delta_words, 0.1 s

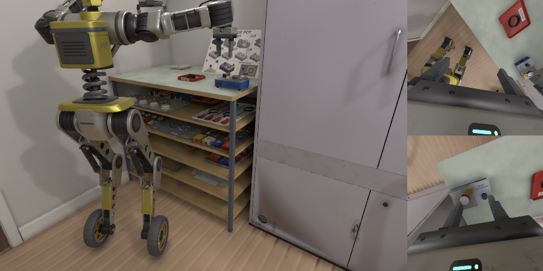R 99 138 1272, 0 100 1, -75 0 66, 58. L -252 -10 1361, 0 100 0, 100 0 2, 110. Base. Camera 1156, -1 41 91, 100 3 0

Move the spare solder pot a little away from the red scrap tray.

R left 25 up 12 away 3 tipaway 0 L right 0 B500500500
